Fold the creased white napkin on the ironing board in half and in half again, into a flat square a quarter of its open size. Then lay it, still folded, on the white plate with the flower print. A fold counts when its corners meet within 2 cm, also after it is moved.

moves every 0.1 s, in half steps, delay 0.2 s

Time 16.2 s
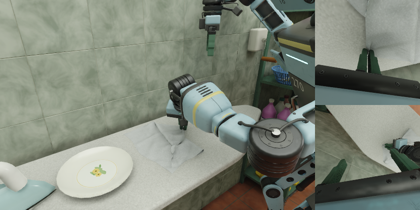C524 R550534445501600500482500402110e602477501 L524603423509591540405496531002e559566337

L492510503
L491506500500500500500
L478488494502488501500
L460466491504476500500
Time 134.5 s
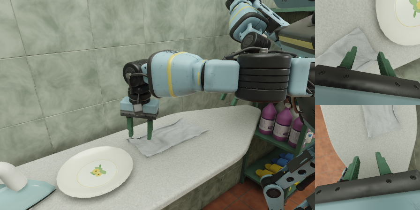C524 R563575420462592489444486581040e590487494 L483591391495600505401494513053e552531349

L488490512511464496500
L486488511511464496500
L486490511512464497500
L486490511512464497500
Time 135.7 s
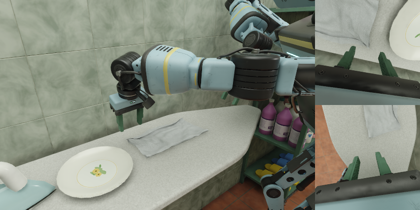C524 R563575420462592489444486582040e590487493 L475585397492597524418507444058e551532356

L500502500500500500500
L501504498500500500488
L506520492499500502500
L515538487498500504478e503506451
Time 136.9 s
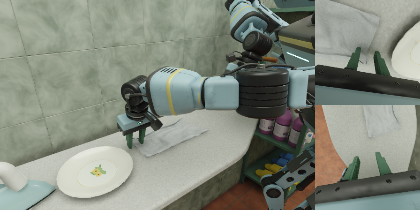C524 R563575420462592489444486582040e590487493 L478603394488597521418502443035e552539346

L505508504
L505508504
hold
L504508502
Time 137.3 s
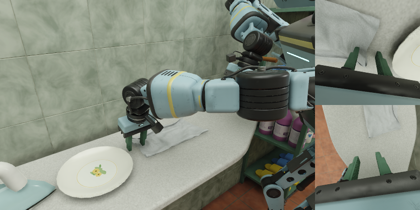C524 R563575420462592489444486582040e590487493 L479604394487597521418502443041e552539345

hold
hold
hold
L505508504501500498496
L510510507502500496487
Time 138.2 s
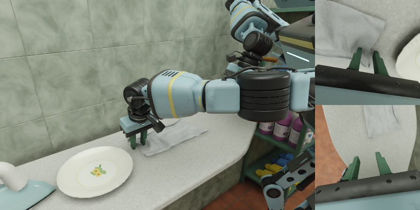C524 R563575420462592489444486582040e590487493 L481604396490597523418505443018e552540345

L514508509
L508508506501500498495
L510508507
L508510506
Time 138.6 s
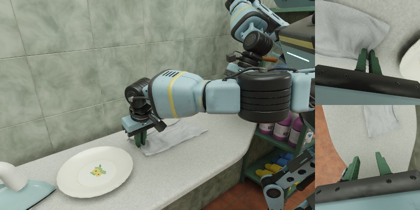C524 R563575420462592489444486582040e590487493 L483604397491597524418507443002e553540344

L508510506
L508504506e500494500
L512478508e501478494
L515452511
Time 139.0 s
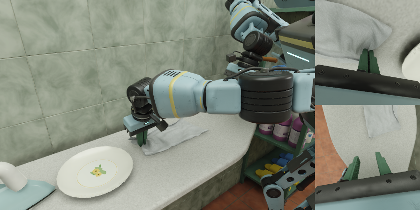C524 R563575420462592489444486582040e590487493 L484604398491597524418507443002e553539343

L512456508
hold
hold
hold
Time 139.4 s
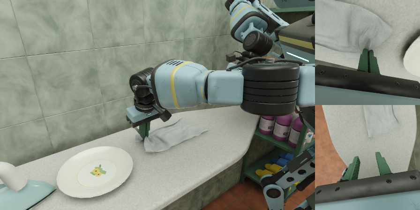C524 R563574420462592489444486582040e590487494 L486597399492597524418507443002e553535341

hold
L516470512499500502500
L533440524498500504500
L543430531
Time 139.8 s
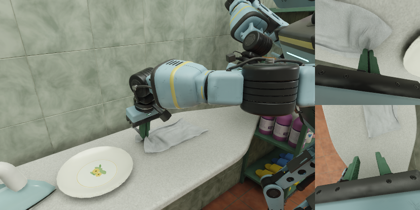C524 R563575420462592489444486582040e590488493 L487595400491597523418507443002e553533340

L547440533497500501500
L546450534497500501500e507460494
L544460534499500502500
L528478520
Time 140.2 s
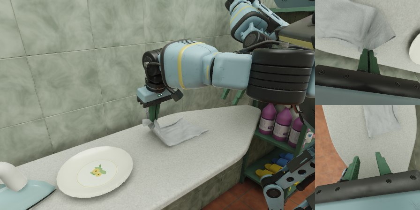C524 R563575420462592489444486582040e590487494 L497581407489597522418504443002e555525338

L510494507
hold
hold
hold
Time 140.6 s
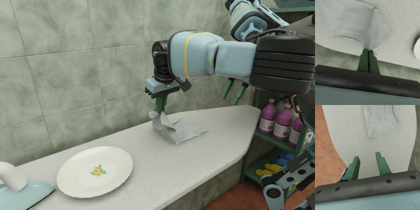C524 R563575420462592489444486582040e590488493 L501579410489597522418503443002e555523337

hold
L523494517
L547492533499500502500
L561498544498500504500
L563512545497500503500
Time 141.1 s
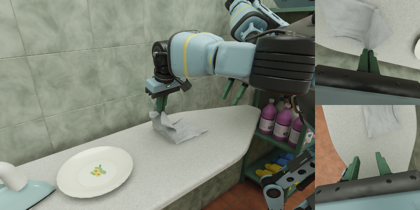C524 R563575420462592489444486582040e590487493 L504578412489597522418504443002e555522337

L558526542495500506500
L551536537493500510500e495492524
L545544532491500514500e495494524
L538548528491500516500e494498532
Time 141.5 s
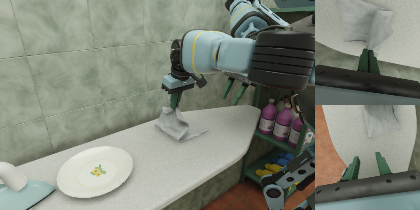C524 R563575420462592489444486582040e590487493 L517582421485597519418498443002e555520340

L530556521490500513500
L521552516491500514500
L516554509
L506540505
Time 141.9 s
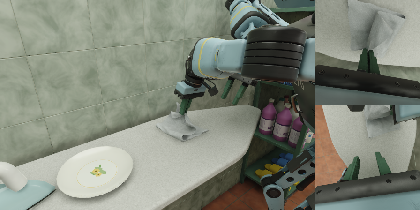C524 R563574420462592489444486582040e590487493 L524592426475596512419485444002e553522347

L504532502
L502522501
L500512500
hold
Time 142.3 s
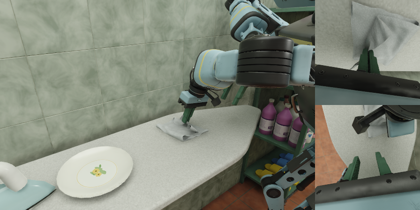C524 R563575420462592489444486582040e590487493 L526600428472596510419483444002e552526349

hold
L505502503500500500510
L510502507500500500522
L513502510
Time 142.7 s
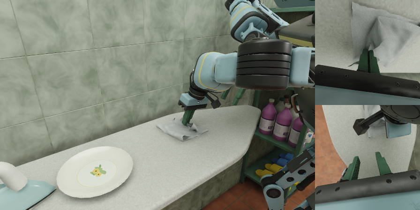C524 R563575420462592489444486582040e590487493 L526602428473596511419483444008e552526349

L515500511500500500504
L516496512
L518490513500500500504
L516474512
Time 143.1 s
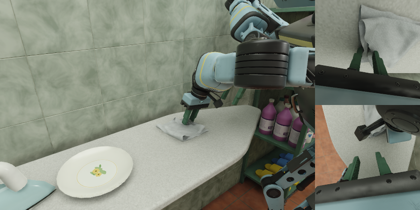C524 R563575420462592489444486582040e590487493 L530601430473596510419483444030e552526351

L512458508500500500512e501494498
L492450498503500493500e502498481
L471454487509500486508
L456456480511500485500
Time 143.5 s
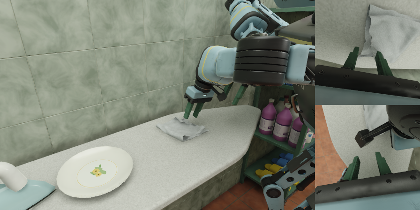C524 R563575420462592489444486582040e590487493 L531594432474596511419485444042e552524350

L453462478509500484500
L460474482508500488500
L471486487506500492500
L484494492
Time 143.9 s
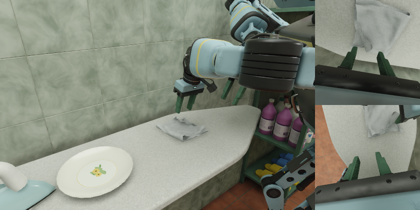C524 R563575420462592489444486582040e590487493 L522586427484597518418498443050e553525344

hold
L500500500500500500500
hold
L498504499500498500475
L489518499497490497500
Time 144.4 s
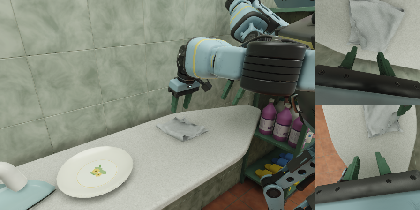C524 R563575420462592489444486582040e590487493 L520585426486597520418500443050e553525343

L479534497493480490460
L475542497492476490464
L475542497492476490500
L476540495493474490500
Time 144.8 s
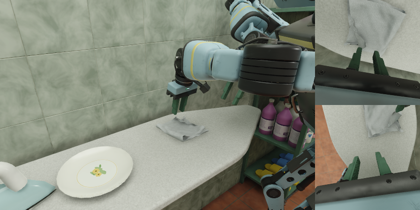C524 R563575420462592489444486582040e590487493 L517590426489598516424502435014e552528347

L479540497493476492500e497514531
L486538498495486496500e496514522
L496536500e498516510
L500530500
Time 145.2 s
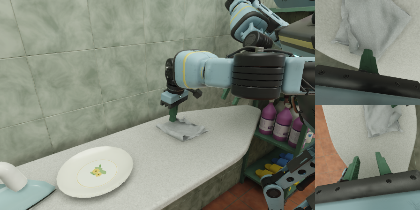C524 R563575420462592489444486582040e590488493 L512598425493599508436502423000e551532353

L499518502500500500510
L503512503
L506506507500500500521
L507506508
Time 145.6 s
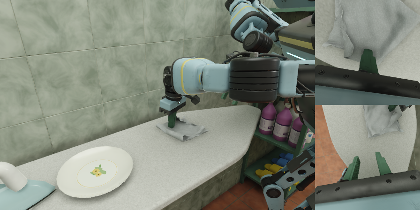C524 R563575420462592489444486582040e590488494 L512604426494599508437503423006e551534354

L507504508500500500510
L509504509
L507506508500500500511
L508506510
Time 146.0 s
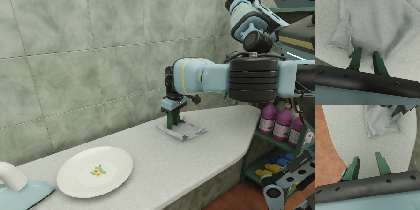C524 R563575420462592489444486582040e590488494 L513604428494599508437502422031e551534355

L507506508500500500510
L510506511
L509506509500500500511
L510504511
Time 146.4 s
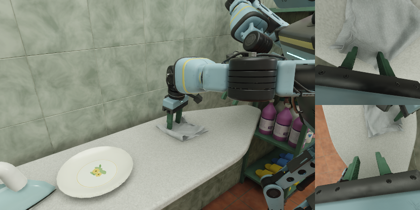C524 R563575420462592489444486582040e590488494 L515604429493599508437502422052e551534356

L507506508501500498500
hold
L504506502501500498497
L504506502501500498509
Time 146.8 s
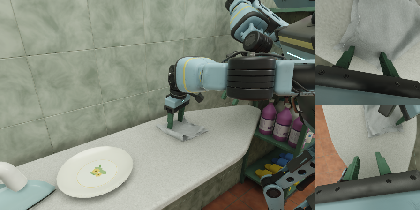C524 R563575420462592489444486582040e590488494 L516604431493599508437502422063e551534357

hold
hold
hold
hold
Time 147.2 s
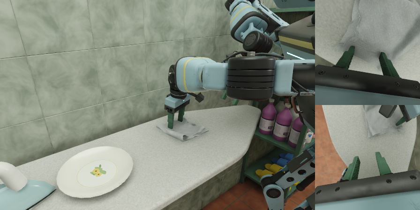C524 R563575420462592489444486582040e590488494 L516604431493599508437502422062e551534358

hold
L502484501
L502464501501504498500
L501464498500516500500e501474498
L504478495497528501500e501482498
L505486494496534500500
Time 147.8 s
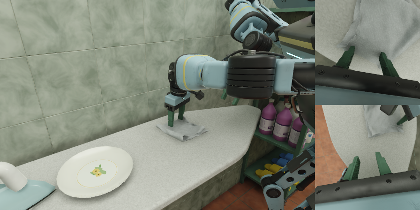C524 R563575420462592489444486582040e590487494 L517599431494599508435502424062e551531357

L505488494493536501500
L504486495493538501500
L506486496493538501500
L505488494496536500500
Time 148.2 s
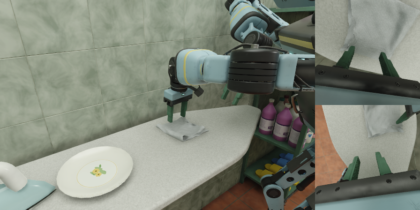C524 R563575420462592489444486582040e590487493 L518596430495600506418499443062e551530357

L506488492496536500500
L506488492493536501500
L505488494493536501500e501486503
L505488494496536500500
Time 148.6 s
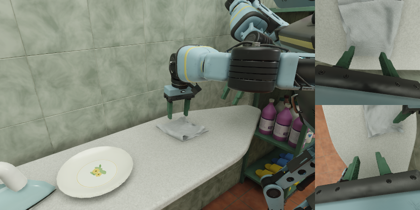C524 R563575420462592489444486582040e590487493 L519593429496600503405497468062e551528356

L505488494496536500500
L505488494493536501500
L507490494493536501500
L508490493496536500500
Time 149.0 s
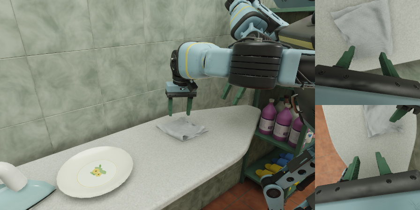C524 R563575420462592489444486582040e590487494 L520591427495600500400495495062e552526356

L506490492496536500500
L504488491493536501500
L505488494493536501500e503484499
L505488494495534502500
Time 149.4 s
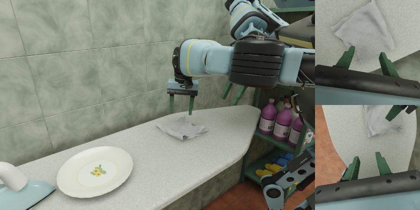C524 R563575420462592489444486582040e590487494 L521588426495600497403495522062e552525355

L506490492495536502500
L507492490494536499500
L506490492494536499500
L506490492496536500500
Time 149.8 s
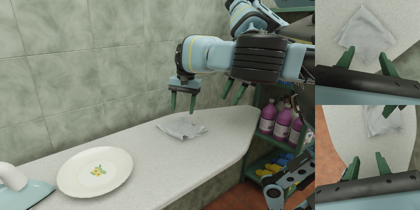C524 R563575420462592489444486582040e590487493 L523586424492600495412496548062e552523354

L509492491495536502500
L509492491495536502500
L506492492493534501500e503488495
L504496491496528500500
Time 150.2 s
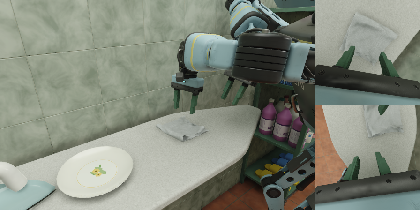C524 R563575420462592489444486582040e590487493 L525584422490599493431498572062e552522352

L505498494497520501500
L503500497498510499500
hold
hold
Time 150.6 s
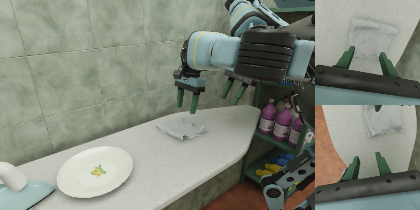C524 R563575420462592489444486582040e590487494 L525583420488599492443500582062e553521351

L500500500500500500500
L499502502500502500494
L499506517500514500500
L499512535499528497492
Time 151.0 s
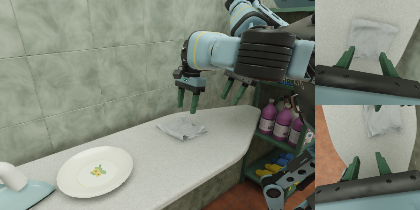C524 R563575420462592489444486582040e590487494 L525583421489599492443500582062e553521351

L500516544500534496500
L500516544500534496496
L500514542499534497500
L500514542499534497497
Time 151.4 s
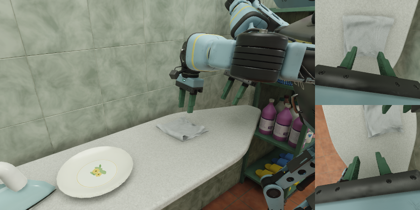C524 R563575420462592489444486582040e590488493 L525586428490599494461502592047e552524358

L500514544499534497500e501506540
L498516543500534496500
L499516541500534496500
L499516539499532497500
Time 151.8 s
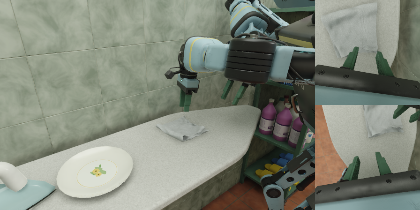C524 R563574420462592489444486582040e590487493 L525589437491599496485503599044e552526366

L500510533499526497500
L500508524499520497500
L500504513
hold
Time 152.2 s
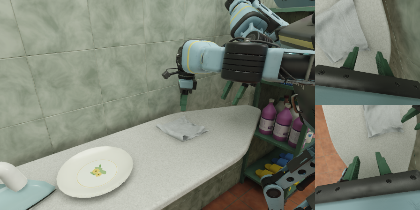C524 R563575420462592489444486582040e590487493 L525592445493600497507504600044e552529374

hold
L505514503500510509491
L508532506499520517488
L506540505498524519500
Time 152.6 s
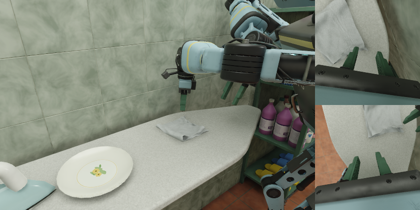C524 R563575420462592489444486582040e590487493 L525592446492600497511504599041e552529374

L503540503501522518500
L500534500501512512500e498504499
L498526499500504504500e499504502
L499518502
